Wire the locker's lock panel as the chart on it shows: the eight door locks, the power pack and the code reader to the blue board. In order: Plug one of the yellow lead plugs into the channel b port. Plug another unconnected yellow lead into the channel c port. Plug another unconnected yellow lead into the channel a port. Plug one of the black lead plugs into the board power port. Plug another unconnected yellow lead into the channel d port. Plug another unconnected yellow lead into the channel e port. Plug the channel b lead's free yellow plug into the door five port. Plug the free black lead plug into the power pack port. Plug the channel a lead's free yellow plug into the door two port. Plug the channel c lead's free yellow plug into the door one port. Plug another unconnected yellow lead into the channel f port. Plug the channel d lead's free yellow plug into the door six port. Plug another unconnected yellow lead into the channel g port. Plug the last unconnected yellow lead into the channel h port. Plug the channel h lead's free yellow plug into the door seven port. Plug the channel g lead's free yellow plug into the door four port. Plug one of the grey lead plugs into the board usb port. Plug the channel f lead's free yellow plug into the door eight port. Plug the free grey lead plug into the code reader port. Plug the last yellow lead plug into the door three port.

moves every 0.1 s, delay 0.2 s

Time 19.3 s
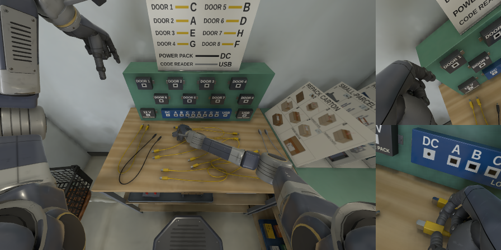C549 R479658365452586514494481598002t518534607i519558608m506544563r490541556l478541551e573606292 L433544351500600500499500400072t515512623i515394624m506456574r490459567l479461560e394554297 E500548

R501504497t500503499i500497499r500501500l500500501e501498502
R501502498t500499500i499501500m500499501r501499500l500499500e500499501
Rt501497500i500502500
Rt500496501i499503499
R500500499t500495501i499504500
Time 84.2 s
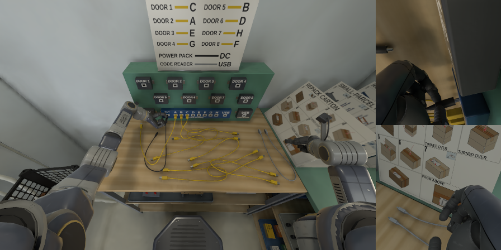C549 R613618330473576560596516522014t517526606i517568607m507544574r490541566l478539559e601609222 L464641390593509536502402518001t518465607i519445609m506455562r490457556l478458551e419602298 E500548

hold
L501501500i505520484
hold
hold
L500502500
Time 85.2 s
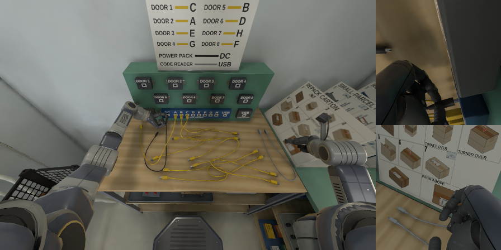C548 R613618331473576560596516522014t517526606i517568607m507544574r490541566l478539559e602609223 L464641391593509536503402517000t517465606i518444609m506455562r490457556l478458551e419602299 E500548

L499501509
L500501508
L499500507
L499500507t504478486i505522483
L500500507
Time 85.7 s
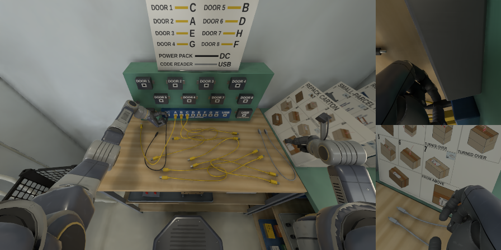C548 R613618331473576560596516522014t517526606i517568607m507544574r490541566l478539559e601609223 L464641393593509536503402518000t515464606i518444609m506455562r490457556l478458551e421598302 E500548

hold
L500501503
L500501501
L500501500
hold
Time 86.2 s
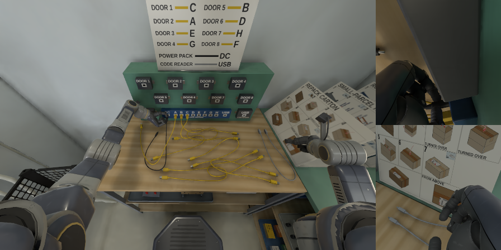C548 R613618331473576560596516522014t517526606i517568607m507544574r490541566l478539559e602609223 L464641393593509536502402518000t514464605i519444610m506455562r490457556l478458551e421598302 E500548

hold
hold
Lt503489494i502512492
L500501500t499500500i500501500
L500501500t499502500i499498500
Lt500503501i498497500
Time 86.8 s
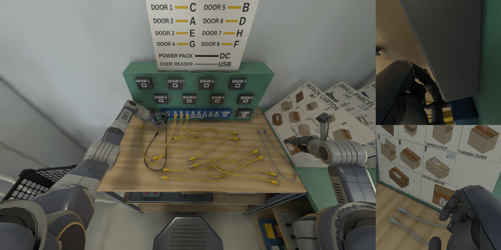C549 R613618330473576560596516522014t517526606i517568607m507544574r490541566l478539559e602609222 L464642393593509536503402518000t513465606i520444610m506455562r490457556l478458551e421599301 E500548

L500500499t501504500i499495500
Lt501508500i498490499m500501503r500501502l500501501
Lt502511500i498490499m500501506r500502505l501502504
Lt503506501i499494499r500501504l501501503
Lt503501501i500498499m500500506r500503504l501502505
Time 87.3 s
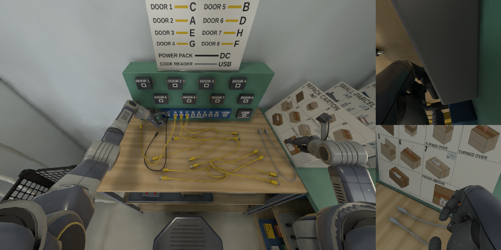C549 R613618330473576560596516522014t517526606i517568607m507544574r490541566l478539559e601609222 L464642392593509536503402518013t514473606i518434609m506456565r490458558l478459552e421599300 E500548

L499499497i500500499m500500506r500502504l500500503
Lt501498500l500500503
Ll500500502
Lm500500501r500500502
L500500499
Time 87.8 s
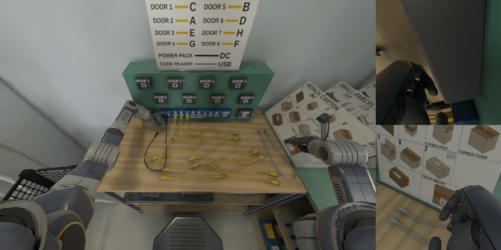C549 R613618330473576560596516522014t517526606i517568607m507544574r490541566l478539559e601609222 L464642392593509536503402518014t517474607i517432608m506456573r490460564l478460558e421599300 E500548

R496500499500498500500t500502500i500498500 L498499497l501500501
R489501499500494500500t500507498i501494498m500500498r500500498l501500499 L495498493r500499501
R479503498499488500500t500503499i500498499m499500500r500500499l501500500 L488498487500500501500
R467505497498481499500t501507497i501494497m500500498r500500498l501500499e501496494 L482496480501500502500l500501501e480514480
R455506496497474498500t500497501i500502501m500500502r500500501l500500501e503493493 L474494472502499505500i500501500
R447506496497467498500e507491497 L466491466502497509500
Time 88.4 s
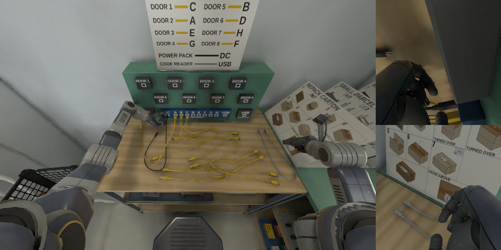C549 R606620330466577554592516535008t517531605i518564606m506544573r490541565l479539559e601609219 L461641388593510536504402518014t517474607i517432608m506456574r490460566l479460559e415604294 E500548

R442507497497463498500i499503502m500500502e511489504 L461488463503496513500
R441508497497461497500e514488512 L458486461505496516500
R440508497497462497500e513490520 L457485461505496518500
R440509497498465497500e512492527 L456484461505496519500
R440511497499468497500e509496532 L456484460505495519500
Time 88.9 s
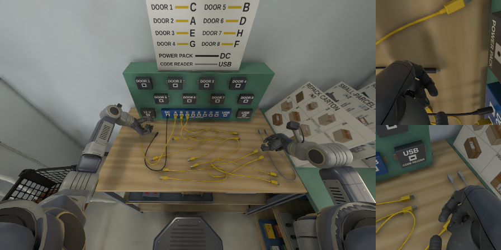C549 R572625327444582514547517587011t517528606i517566607m506543575r490541566l479539559e607604223 L438636368584531545529405512014t517474607i517433608m506456574r490460566l479461560e402614272 E500548

R440512497499472498500e505499536 L456485460505495519500
R440513498500475498500e500502540 L456485460505496520500
R440515498500478498500e497504542 L456485460505496520500
R441517498500480498500e492505544 L456485460505495519500
R441517498501482498500e487506544 L456485460505495519500
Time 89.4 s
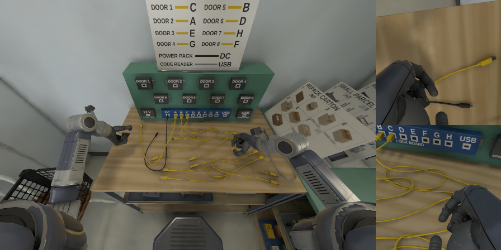C549 R539632325449585484497517598011t517528606i517566608m506543575r490541566l479539559e609603244 L413628346563553557561421507014t517474607i517433608m506456574r490460566l479461560e397619252 E500548

R443518498501484498500e483508543 L457486460505495520500
R447521499500486499500e479509540 L457487460505495520500
R455522500501489499500e479508532 L459487463505496519500e518510472
R467522501501493499500e482507522 L464488468504496516500e527514485
R480519502501496500500 L473491475503496513500e530515496
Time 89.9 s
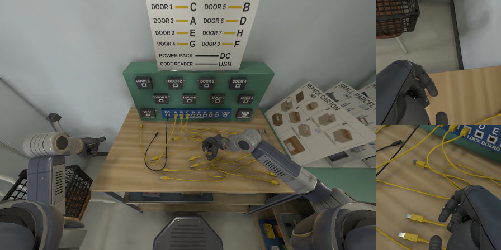C549 R511642324458586471470518594011t517528606i517566608m506543575r490541566l479539559e600607266 L390621327538564567583444507014t517474607i517433608m506456574r490460566l479461560e403623233 E500548

R491515502 L482494482502497509500e524512502
R498510502 L490497489501499505500e515507503
R500504500500500500500
hold
hold
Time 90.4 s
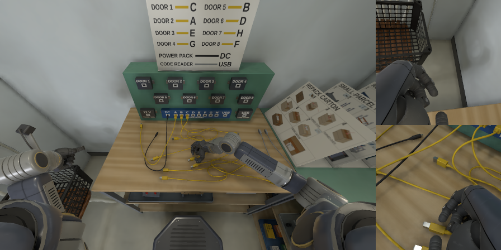C549 R503651326461587469465517592011t517528606i517566608m506543575r490541566l479539559e595609269 L378618318523566571591459508014t517474607i517433608m506456574r490460566l479461560e414629233 E500548

hold
L500499499
hold
R501499500
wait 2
R501500499
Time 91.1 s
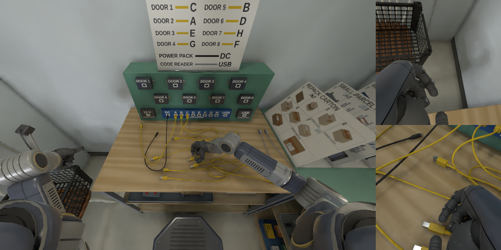C549 R503651326461587469465517592011t517528606i517566608m506543575r490541566l479539559e595609270 L378618318523566571591459509014t517474607i517433608m506456574r490460566l479461560e414629233 E500548

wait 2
R500503501
R500507503
R499512504499500499500
R499516504
R499516503
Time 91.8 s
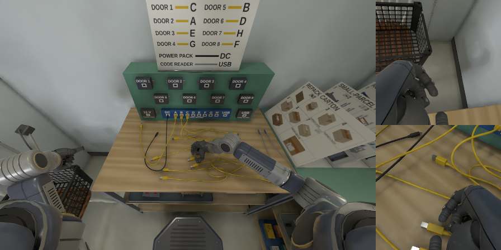C549 R503654327461587468465518592011t517528606i517566608m506543575r490541566l479539559e594610270 L378618318523566571591459509014t517474607i517433608m506456574r490460566l479461560e414629233 E500548

R500514501
R501510499
R501506499500500500500t500504500i500496500
R501503499t500505500
R501503499i501495500
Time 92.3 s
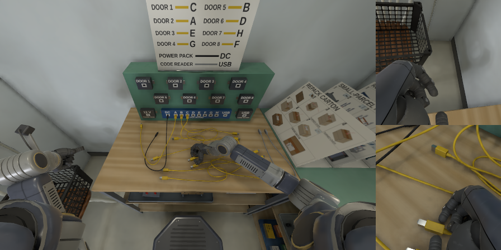C549 R503661328462586468465519592010t518529606i518564608m506543575r490541566l479539559e593612270 L378618318523566571591459508014t517474607i517433608m506456574r490460566l479461560e414629233 E500548

Ri500495500
Ri501495500
Rt499502500i501495500
Rt499502499i501497498
Rt500510495i502490494m500500497r500500498l500500498
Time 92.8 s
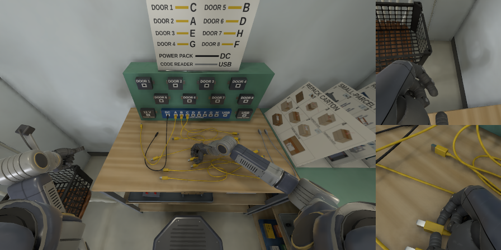C549 R503661328462586467465519592004t519532606i519558608m506543574r490541566l479539559e593612270 L378618318523566571591459509014t517474607i517433608m506456574r490460566l479461560e414629233 E500548

Rt501518489i503483488r500500497
Rt501519489i504482487m500500497l501500497
Rt501520489i504480487m500500497r500500497
R500497499m500500497r500500497l501501498
R501492499m500500497l501500498
